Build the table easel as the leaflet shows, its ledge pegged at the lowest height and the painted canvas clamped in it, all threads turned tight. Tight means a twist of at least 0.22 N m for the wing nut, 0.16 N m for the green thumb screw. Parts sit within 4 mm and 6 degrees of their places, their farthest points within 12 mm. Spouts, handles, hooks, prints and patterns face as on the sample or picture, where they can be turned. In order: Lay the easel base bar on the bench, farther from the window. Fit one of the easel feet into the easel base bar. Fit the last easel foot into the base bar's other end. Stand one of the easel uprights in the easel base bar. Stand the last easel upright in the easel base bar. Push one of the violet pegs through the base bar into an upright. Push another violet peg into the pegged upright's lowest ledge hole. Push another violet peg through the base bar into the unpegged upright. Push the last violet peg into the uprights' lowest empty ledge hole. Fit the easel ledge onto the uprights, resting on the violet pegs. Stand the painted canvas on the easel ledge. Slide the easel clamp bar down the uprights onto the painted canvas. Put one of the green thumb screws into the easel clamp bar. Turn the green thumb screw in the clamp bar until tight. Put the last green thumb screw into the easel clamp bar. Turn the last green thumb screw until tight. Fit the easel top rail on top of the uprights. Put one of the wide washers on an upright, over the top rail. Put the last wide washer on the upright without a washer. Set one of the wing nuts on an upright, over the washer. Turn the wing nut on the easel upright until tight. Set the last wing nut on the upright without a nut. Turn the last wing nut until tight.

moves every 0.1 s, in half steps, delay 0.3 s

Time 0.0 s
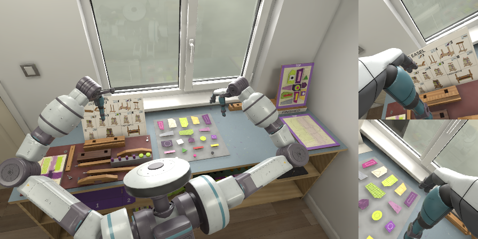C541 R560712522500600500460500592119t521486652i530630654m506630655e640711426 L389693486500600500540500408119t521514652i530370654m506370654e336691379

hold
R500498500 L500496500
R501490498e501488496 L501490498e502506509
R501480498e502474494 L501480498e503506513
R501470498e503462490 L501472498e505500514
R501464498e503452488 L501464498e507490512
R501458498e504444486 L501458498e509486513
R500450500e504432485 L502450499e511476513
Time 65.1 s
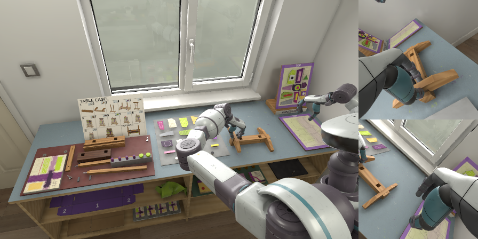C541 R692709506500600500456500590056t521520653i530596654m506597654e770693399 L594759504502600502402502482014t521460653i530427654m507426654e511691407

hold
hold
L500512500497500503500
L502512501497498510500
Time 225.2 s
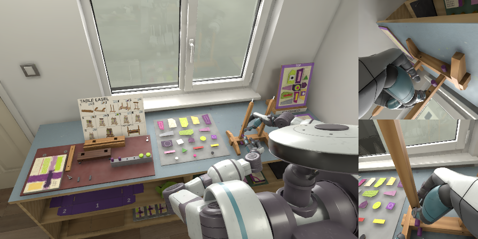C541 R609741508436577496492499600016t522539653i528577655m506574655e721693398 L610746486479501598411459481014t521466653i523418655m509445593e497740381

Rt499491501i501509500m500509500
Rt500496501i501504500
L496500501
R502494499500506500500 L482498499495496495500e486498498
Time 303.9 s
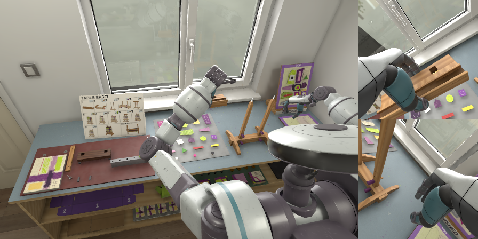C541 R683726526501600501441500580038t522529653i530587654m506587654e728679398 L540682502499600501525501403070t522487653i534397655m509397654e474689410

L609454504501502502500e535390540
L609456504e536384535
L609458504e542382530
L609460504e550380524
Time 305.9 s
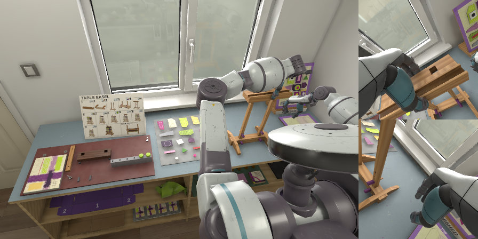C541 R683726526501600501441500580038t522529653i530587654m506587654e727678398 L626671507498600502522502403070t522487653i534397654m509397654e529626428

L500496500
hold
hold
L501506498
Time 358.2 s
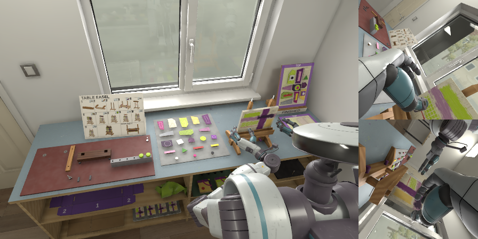C541 R661723502442497582418502442030t521533653i530583655m506583654e748652394 L593724481502501600600503498069t521486653i534397655m509397655e527754373

L391504481472516519500e374476460
L387502490472516519500e366460468
L383500496472516519500e365450470
L382494501473514518500e369438471
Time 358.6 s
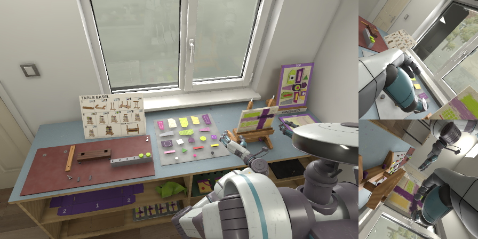C541 R662723497442497582418502442030t521533653i530583655m506583654e751652388 L576726472511522597598514486073t521488653i534396655m509395655e509756359

L381498503473514516500e371430470
L382496508476516514500e373418470
L383498510477516515500e378410467
L383496512477514515500e387402468
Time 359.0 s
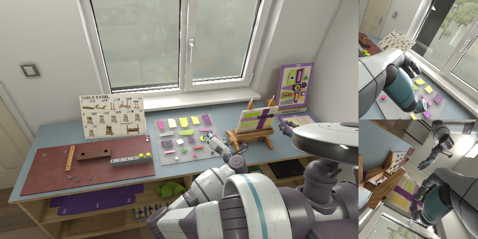C541 R662723497442497582418502442030t521533653i530583655m506583654e751652388 L552727471517543589593522471073t521489653i534396655m509395655e482746353

L383498512478514513500e395396466
L382498514478514513500e403392462
L384498515480514513500e413388462
L384496517480514511500e423388463
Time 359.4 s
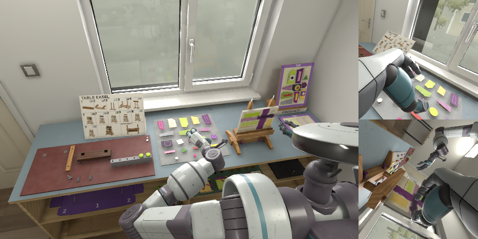C541 R662723498442497582418502442030t521533653i530583655m506583654e751652388 L525728473522560577586526456073t521489653i534396655m509395655e451722344

L384502515480514511500e434392462
L384500515480514511500e444396462
L384500515482514512500e455402467
L382502514482514512500
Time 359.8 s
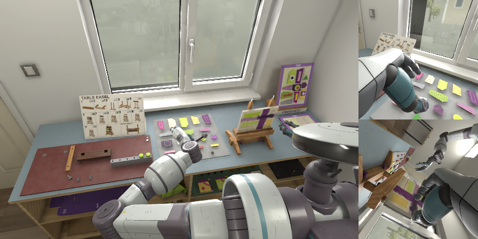C541 R662723497442497582418502442030t521533653i530583655m506583654e751652388 L504728475523571566579526445073t521489653i534396655m509395655e438705338

L382504514482514512500
L384504515483514510500
L385506513483514510500
L385506513483514510500
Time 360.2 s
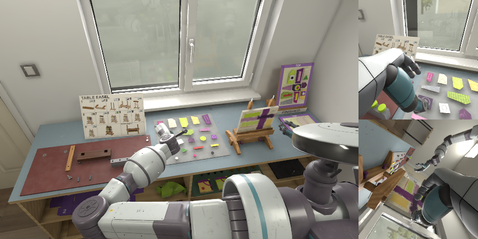C541 R662723497442497582418502442030t521533653i530583655m506583654e751652388 L477729478523582553570524432073t521489653i534396655m509395655e427681330

L385508511482514512500
L386510509484514512500
L386512507485516510500e495474503
L385514504485516510500
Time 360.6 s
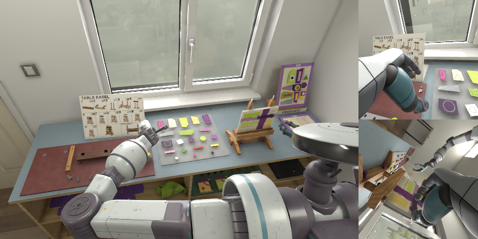C541 R662723497442497582418502442030t521533653i530583655m506583654e751652388 L456731480522588541562520424073t521489653i534396655m509395655e425674328

L385514503487514511500
L388518499486514513500
L387520497486514513500
L388522495486516513500
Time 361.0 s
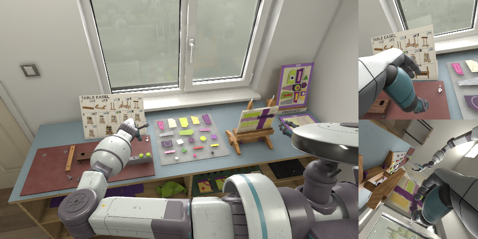C541 R662723497442497582418502442030t521533653i530583655m506583654e751652388 L429734481519594527550515415073t521489653i534396655m509395655e424669329

L390526491487516511500
L392528488487516511500
L391530483488514513500
L394534480488514513500e511516536
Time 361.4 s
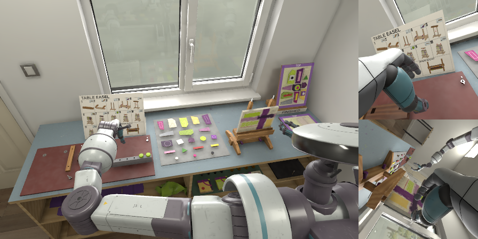C541 R662723497442497582418502442030t521533653i530583655m506583654e751652388 L406739479513598516539510408073t521489653i534396655m509395655e425671334

L396538472488516513500
L399538469489516511500
L410550466491514512500
L423554469493512511500
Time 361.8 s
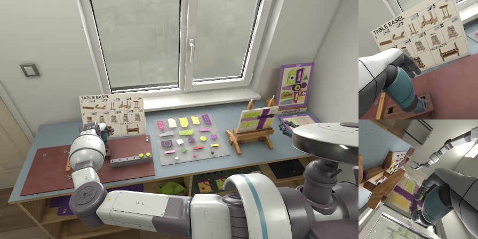C541 R662723498442497582418502442030t521533653i530583655m506583654e751651388 L383745475507600507528505404073t521489653i534396655m509395655e427675341

L448556478494508509500
L476552489
R500500500 L494534498
L500514500
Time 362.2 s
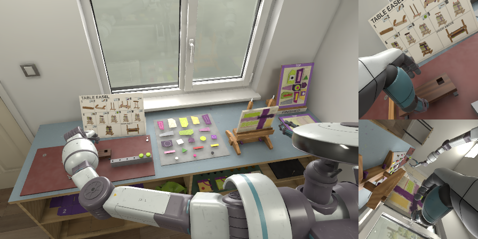C541 R662723497442497582418502442030t521533653i530583655m506583654e751652388 L368755468502600502520501402073t521489653i534396655m509395655e430680348

hold
hold
L499514502
L499526504
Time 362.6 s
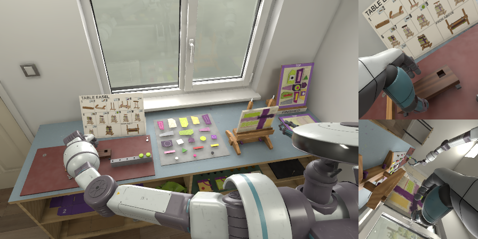C541 R662723498442497582418502442030t521533653i530583655m506583654e751652388 L367761468500600500519500402073t521489653i534396655m509395655e432684351

L499534504500498500500
L498528501
L500526500
L500522500
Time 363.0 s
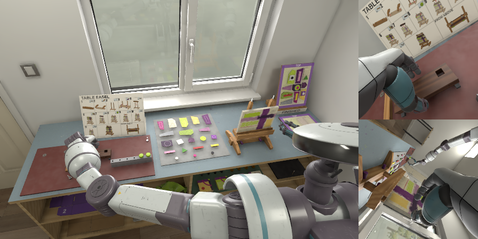C541 R662723497442497582418502442030t521533653i530583655m506583654e751652388 L367764468500600500519500402073t521489653i534396655m509395655e433685353

hold
hold
L500500500
Lt500498500i500501500m500502500
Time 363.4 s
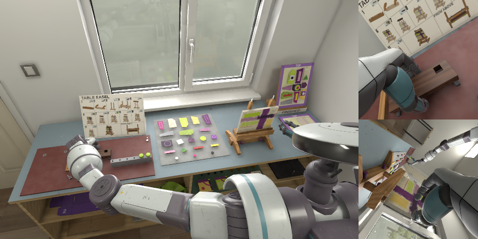C541 R662723497442497582418502442030t521533653i530583655m506583654e751652388 L366769468500600500520500402073t521489653i534396655m509395655e435688355

Lt500494500i500505500m500505500
hold
Lt500495500i500505500m500505500
Lt500496500i500505500m500505500
Lt500496500i500505500m500505500
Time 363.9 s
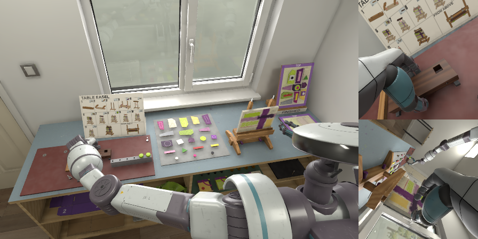C541 R662723497442497582418502442030t521533653i530583655m506583654e751652388 L366769468500600500520500402067t521486653i534398655m509398655e435688355

Li500505500m500505500
Lt500496500i500503500m500502500
Lt501482498i499508499m500508498
Lt502468494i499514498m500513496
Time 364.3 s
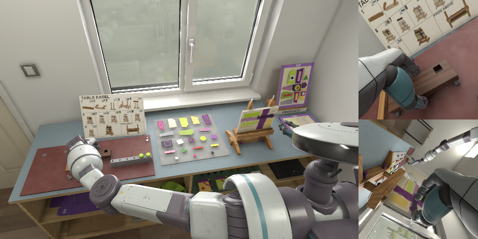C541 R662723497442497582418502442030t521533653i530583655m506583654e751652388 L366769468500600500520500402058t521482653i534404655m509404655e435688355

Lt503465492i498516497m500516495
Lt503464491i498519496m500519495
Li498520496m499519495
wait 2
L500482500
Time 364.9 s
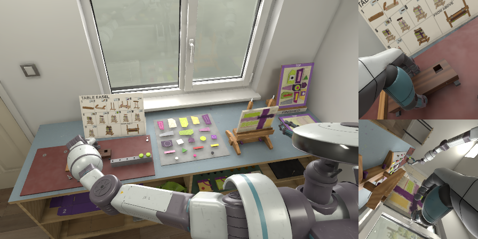C541 R662723497442497582418502442030t521533653i530583655m506583654e751652388 L366769468500600500520500402054t522479653i533405655m509405654e435688355

L500464500
L498446499e482468481
L500440500
L502442501
L502454501
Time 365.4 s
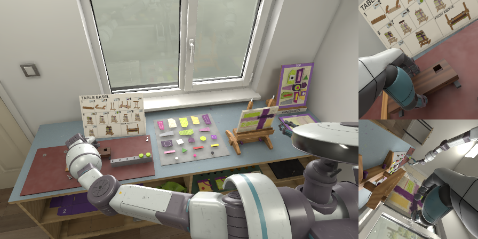C541 R662723498442497582418502442030t521533653i530583655m506583654e751652388 L366765468500600500520500402054t522479653i533405655m509405654e434686354

L500476500
L499490502
L500500500
hold
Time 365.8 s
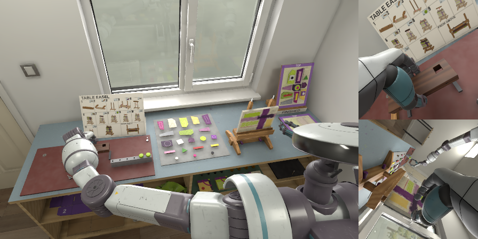C541 R662723497442497582418502442030t521533653i530583655m506583654e751652388 L366755468500600500520500402054t522479653i533405655m509405654e431681350

hold
hold
L519492505
L543484509
L573474515
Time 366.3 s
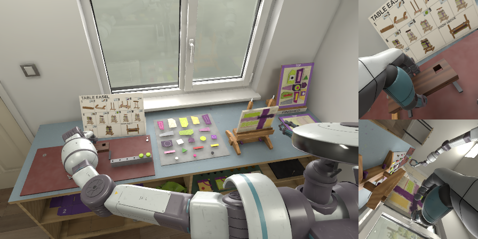C541 R662723497442497582418502442030t521533653i530583655m506583654e751652388 L366754468500600500520500402054t522479653i533405655m509405654e431680350

L595468517
L612464522
L616458523
L616458523e490474483
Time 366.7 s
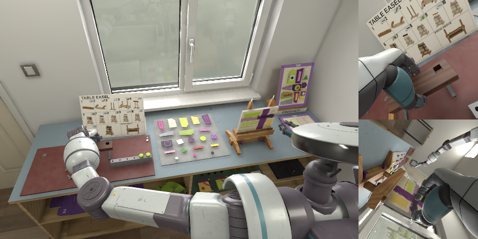C541 R662723498442497582418502442030t521533653i530583655m506583654e751652388 L374752470500600500520500402054t522479653i533405655m509405654e429678345

L616458523e492476490
L616456523
L619454521
L617452521
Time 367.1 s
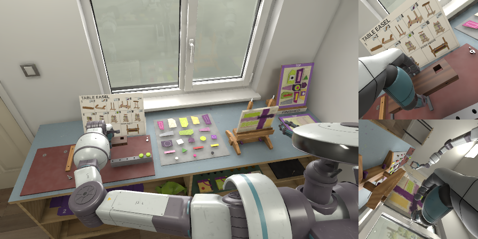C541 R662723497442497582418502442030t521533653i530583655m506583654e751652388 L398744475500600500520501402054t522479653i533405655m509405654e426673339

L615452520
L617454521
L617454521
L617454519e509504536
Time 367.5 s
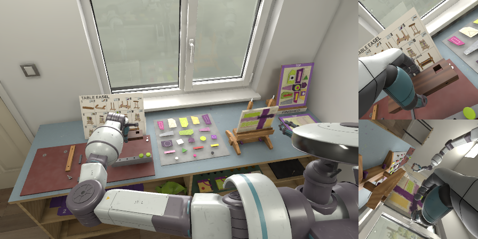C541 R662723497442497582418502442030t521533653i530583655m506583654e751652388 L425734480500600501520501402054t522479653i533405655m509405654e426671339

L615452518
L615452518
L615454518
L615452518
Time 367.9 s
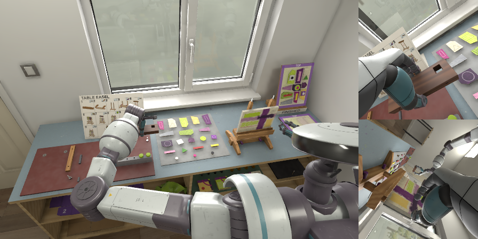C541 R662723498442497582418502442030t521533653i530583655m506583654e751652388 L446725483500600501520501402054t522479653i533405655m509405654e427672344

L617452519e524512564
L617452519e529508570
L616452516e534510573
L616450516e538510576
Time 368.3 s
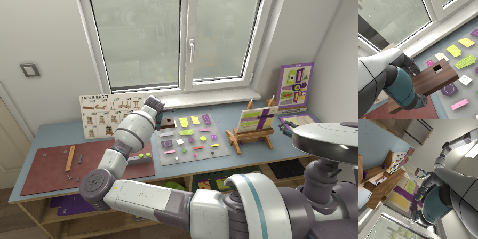C541 R662723498442497582418502442030t521533653i530583655m506583654e751652388 L473714487500600501520501402054t522479653i533405655m509405654e432676358

L616454516e542508582
L615452518500498500500e548504585
L616450516e554500585
L618450517e558498586
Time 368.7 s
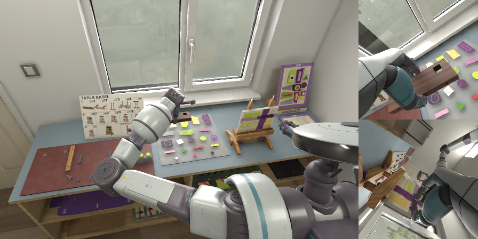C541 R662723497442497582418502442030t521533653i530583655m506583654e751652388 L497705491500600500520500402054t522479653i533405655m509405654e440678373

L618452517e562496585
L616454516e568492586
L616452516t501464491e573486584
L618454515e578482581
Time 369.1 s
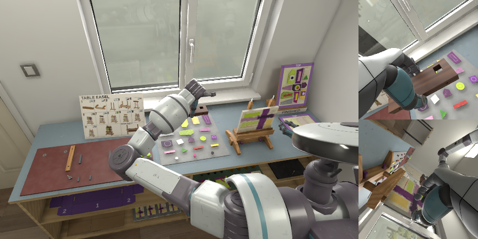C541 R662723498442497582418502442030t521533653i530583655m506583654e751652388 L521694495500600501521501402054t522479653i533405655m509405654e451678391

L618454515e581478577
L618454517e586476575
L618456517e589476571
L618456515e592472568
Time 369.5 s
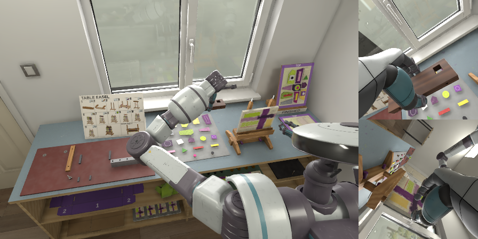C541 R662723498442497582418502442030t521533653i530583655m506583654e751652388 L542686497500600500521500402054t521479653i533405655m509405655e463676404

L618458515e595470563
L618458515e599468557
L618460515502500501500e601466550
L620466516e604468544
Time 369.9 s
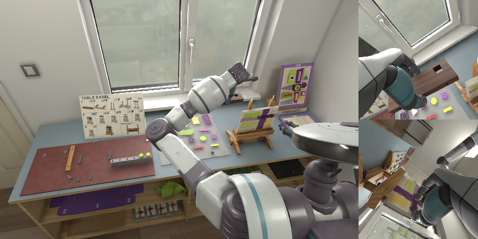C541 R662723498442497582418502442030t521533653i530583655m506583654e751652388 L566677501500600500521500402054t521479653i533405655m509405655e481670419

L622466516e597448538
L624476515e582412532
L620482516e570382523
L608502514502498499500e566396516
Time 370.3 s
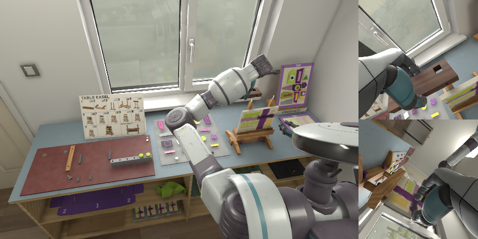C541 R662723498442496582418502442030t521533653i530583655m506583654e751652388 L594668504499600500521500402054t521479653i533405655m509405655e508661432

L591524514t504464491i499519497e563446511
L555544511e540498506
L521542506e512518503
L499528502
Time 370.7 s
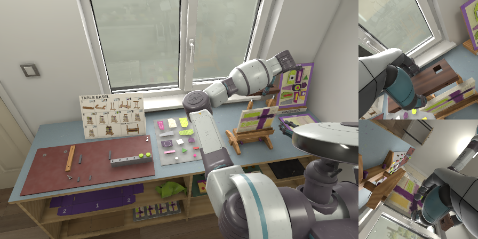C541 R662723498442496582418502442030t521533653i530583655m506583654e751652388 L616666507499600500522501402054t520479653i533405655m509405655e519643436

hold
L498496499
hold
hold
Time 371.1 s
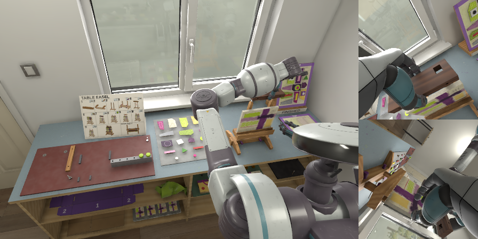C541 R662724498442497582418502442030t521533653i530583655m506583654e751652388 L623675509499600501522501402054t521479653i534405655m509405655e525644437

hold
L498500501
hold
L498498499
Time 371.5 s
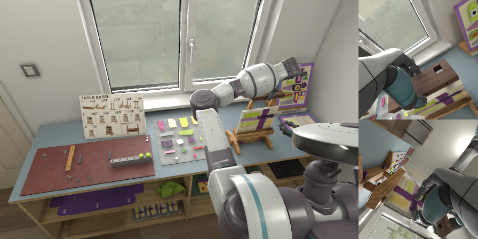C541 R662723497442497582418502442030t521533653i530583655m506583654e751652388 L624675508500600501522501402054t521479653i534405655m509405655e524645437

hold
hold
L499510502500498500500
L498522501502496501500
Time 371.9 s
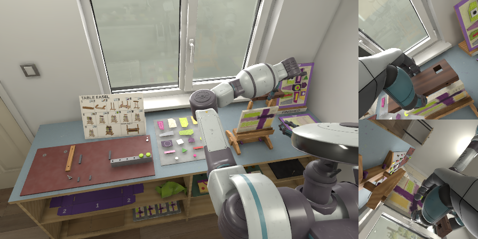C541 R662723497442497582418502442030t521533653i530583655m506583654e751652388 L623675509500600501522501402054t521479653i534405655m509405655e524645437

L498534501
L499536502
L500538500
L500538500e496516499
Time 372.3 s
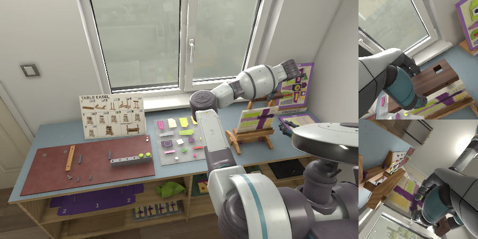C541 R662723497442497582418502442030t521533653i530583655m506583654e751652388 L623678509500600502523502403054t521479653i534405655m509405655e524646437

L500540500
L500538500
L500534500
L500526500
